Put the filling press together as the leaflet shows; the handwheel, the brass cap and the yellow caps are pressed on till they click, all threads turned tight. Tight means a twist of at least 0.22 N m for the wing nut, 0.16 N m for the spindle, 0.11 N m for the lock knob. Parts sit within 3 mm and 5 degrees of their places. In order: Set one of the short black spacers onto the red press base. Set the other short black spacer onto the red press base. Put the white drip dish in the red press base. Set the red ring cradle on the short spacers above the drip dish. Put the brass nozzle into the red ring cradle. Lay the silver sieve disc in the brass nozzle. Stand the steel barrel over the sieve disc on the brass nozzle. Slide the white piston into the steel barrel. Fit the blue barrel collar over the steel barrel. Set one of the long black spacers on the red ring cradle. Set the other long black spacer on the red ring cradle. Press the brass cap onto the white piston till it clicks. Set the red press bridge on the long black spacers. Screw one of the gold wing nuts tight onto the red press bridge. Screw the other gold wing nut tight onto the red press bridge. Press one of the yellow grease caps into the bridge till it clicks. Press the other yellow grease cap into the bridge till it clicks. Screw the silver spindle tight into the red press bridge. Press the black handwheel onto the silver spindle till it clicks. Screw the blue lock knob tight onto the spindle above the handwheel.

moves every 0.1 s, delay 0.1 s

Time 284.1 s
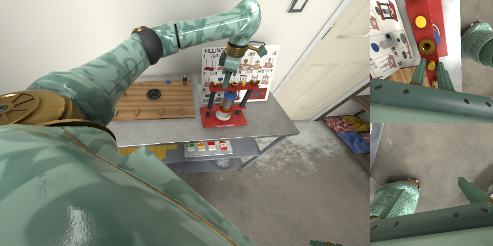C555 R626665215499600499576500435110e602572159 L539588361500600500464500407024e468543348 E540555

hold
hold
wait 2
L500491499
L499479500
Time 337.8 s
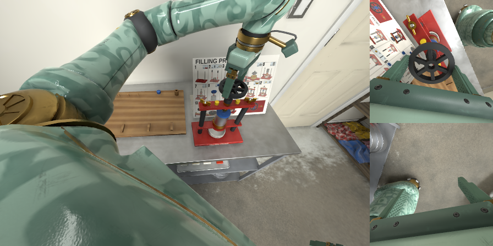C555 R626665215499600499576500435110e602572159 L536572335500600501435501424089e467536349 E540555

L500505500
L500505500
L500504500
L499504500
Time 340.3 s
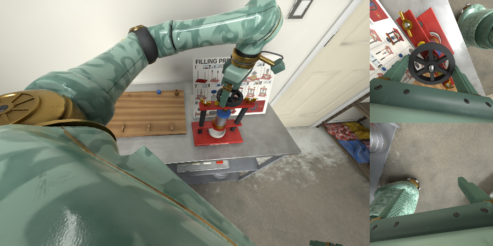C555 R626665215499600499576500435110e603572160 L536581335500600501435501424088e467543349 E540555

hold
L499504500
L499498500
L499497500
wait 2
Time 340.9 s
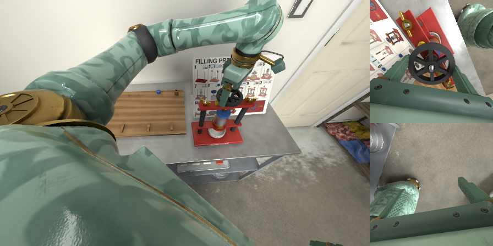C555 R626665215499600499576500435110e602572159 L536581335500600501435501424088e466542349 E540555

hold
hold
L499498500500501501517
L499499500
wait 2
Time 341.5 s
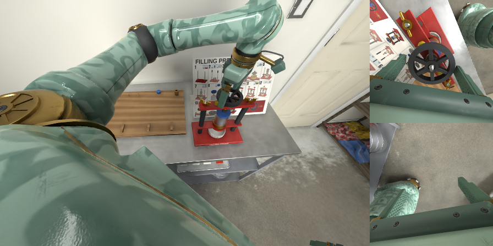C555 R626665215499600499576500435110e602572159 L536581335499600501434500425105e467542349 E540555

L500500500500500500500
hold
hold
L497493502499500500500
L492486505
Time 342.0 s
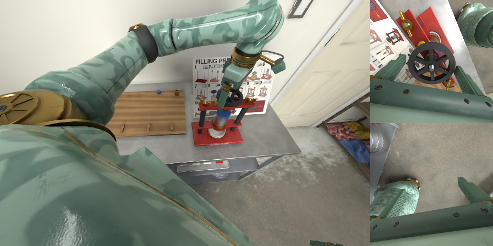C555 R626665215499600499576500435110e602572159 L535580335499600501434500424105e466541349 E540555

L480487515499499499500e479496504
L469492526500498499500e467501505
L463496532500497500500e463501504
L461499533500497500460e462503502
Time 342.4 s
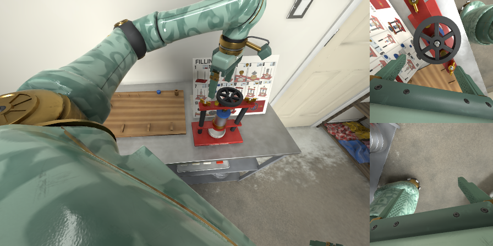C555 R626665215499600499576500435110e602572159 L524576345500600500437500423105e454540351 E540555

L461501534500497501460e464505500
L462503534500498501460
L462504534500498500472
L461505535500497500500
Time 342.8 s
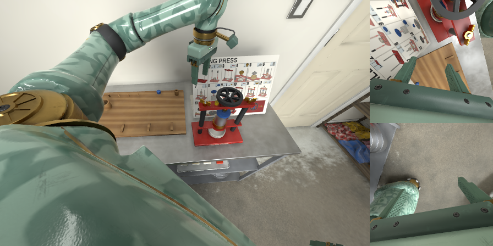C555 R626665215499600499576500435110e602572159 L507577361500600500439500420044e438543350 E540555

L462507534500497500500
L462511534501497500500
L463516533501497501500
L465521532501497501500
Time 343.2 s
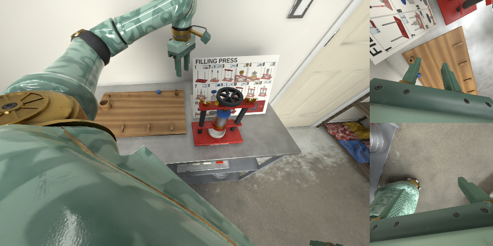C555 R626665215499600499576500435110e602572159 L490582376500600500443500418044e426546347 E540555

L468526530501498500500
L469530528500498500500
L471533526500497500500
L472535525501497500500
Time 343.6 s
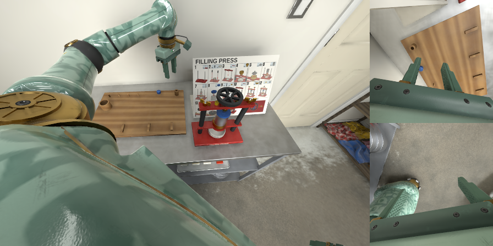C555 R626665215499600499576500435110e602572159 L475597390500600499447499415044e420551345 E540555

L473536525501497500500
L473536525501497500500
L473536525501498500500
L474536525501498500500
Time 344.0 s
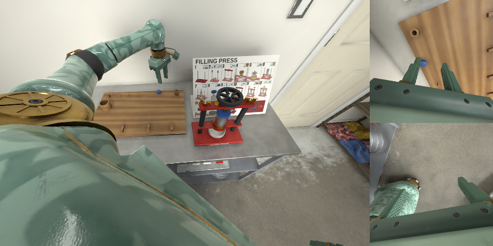C555 R626665215499600499576500435110e602572159 L463613402500600499450499414044e420557343 E540555

L476536523501497500500
L480535519501497500500
L487528513
L495521506
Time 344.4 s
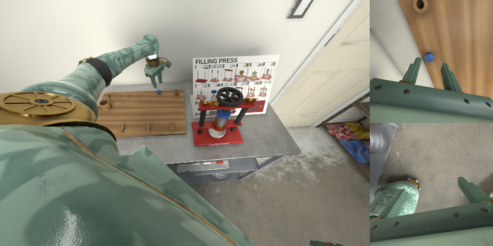C555 R626665215499600499576500435110e602572159 L455627409500600499452499412044e425562344 E540555

L500511502
hold
hold
hold
hold
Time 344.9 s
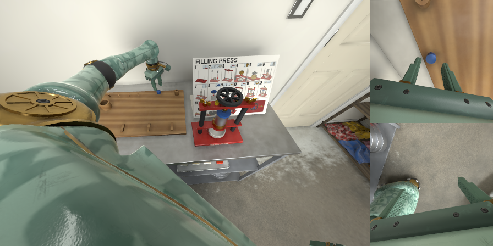C555 R626665215499600499576500435110e602572159 L455629409500600500452500412044e426563344 E540555

hold
L501500500
hold
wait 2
L499507500
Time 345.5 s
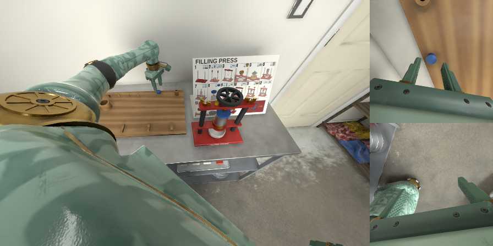C555 R626665215499600499576500435110e602572159 L455629409500600500452500412044e426563344 E540555

L498514500
L498516500
L498516500
L499513500
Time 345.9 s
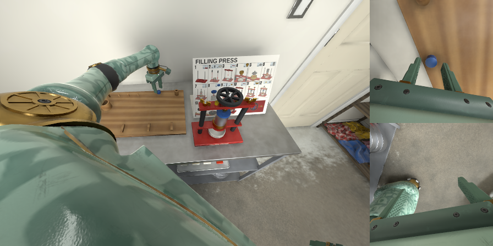C555 R626665215499600499576500435110e602572159 L455636410500600500452500412044e428566343 E540555

L500509500501499500500
L500505500
L499501500
hold
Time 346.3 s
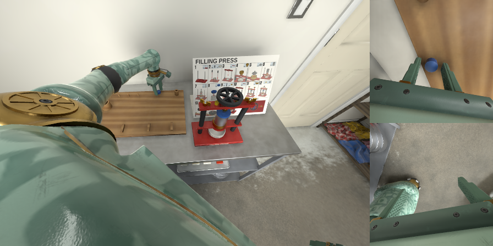C555 R626665215499600499576500435110e602572159 L455638410500600501453501412044e429567343 E540555

L500499499500500500468
hold
hold
hold
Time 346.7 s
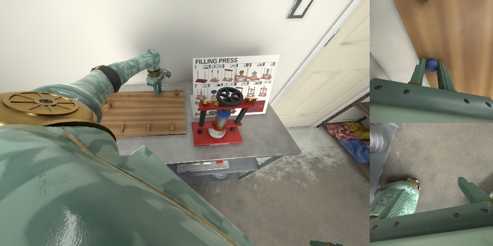C555 R626665215499600499576500435110e602572159 L455638409500600501453501412026e429567343 E540555

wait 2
L499489500
L500478500499500500500
L500466500
L500458499
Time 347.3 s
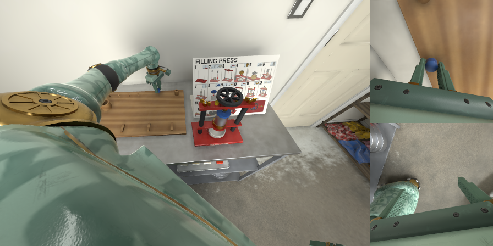C555 R626665215499600499576500435110e602572159 L455632410500600500453500412026e426564344 E540555

L500452499
L500449499
L500450499
L500450500
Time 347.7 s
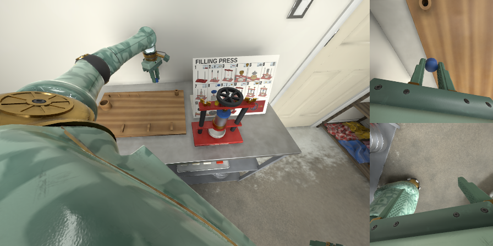C555 R626665215499600499576500435110e602572159 L455610410500600500453500412026e422556344 E540555

L499449500
L500449499
L500452499
L500456500
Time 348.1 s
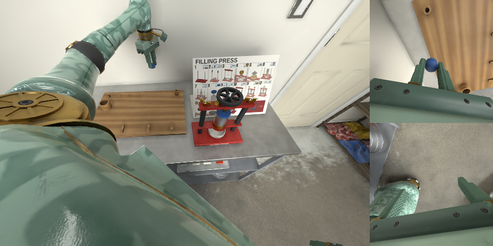C555 R626665215499600499576500435110e602572159 L454586410500600500453500412026e423548346 E540555

L500466500
L500477499500501500500
L500488500
hold
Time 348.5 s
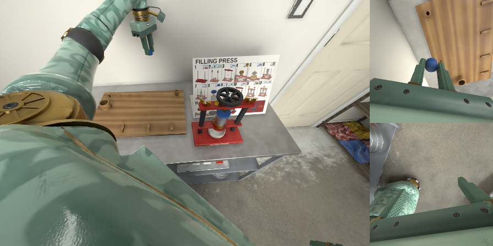C555 R626665215499600499576500435110e602572159 L454575410500600500453500412026e425543347 E540555

hold
hold
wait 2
L499500499
hold
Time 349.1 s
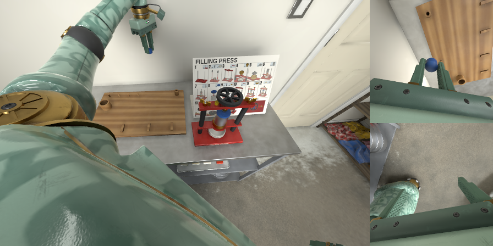C555 R626665215499600499576500435110e602572159 L454575410500600500453500412026e425543347 E540555

hold
hold
L502499499
L513497498
L533494495500502500500
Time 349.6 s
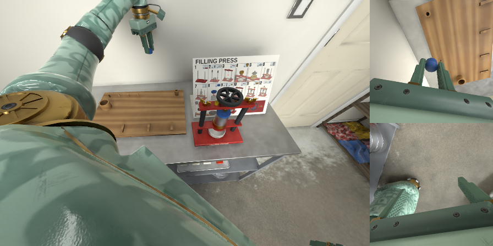C555 R626665215499600499576500435110e603572159 L457574409500600500453500412026e426542348 E540555

L556490489500504500500e525489507
L577485479500505500500e532482507
L593480464500507499500e540480507
L604479446500508499500e546477504
